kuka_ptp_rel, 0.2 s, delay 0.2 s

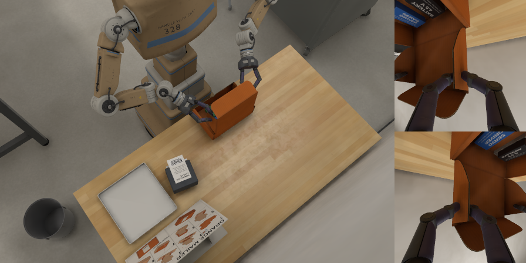R joints 49 46 -100 123 38 -45 -46, 450 -123 186, 82 43 -36, -47 88 -3, 0, tips 0 -7 145, 0 6 146. L joints 28 43 -70 122 20 -42 -52, 453 115 188, 82 -45 -36, 50 87 3, 0, tips 0 8 144, 0 -6 144. Torso joints 567. Base. Camera 864 -560 1613, -26 23 -94, 61 79 3

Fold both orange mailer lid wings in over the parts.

R: PTP_REL {A1 -4.22, A2 -1.44, A3 -1.56, A4 -3.84, A5 4.96, A6 8.52, A7 -4.39}
L: PTP_REL {A1 -3.72, A2 -1.21, A3 -1.77, A4 -3.46, A5 4.89, A6 9.26, A7 -5.24}
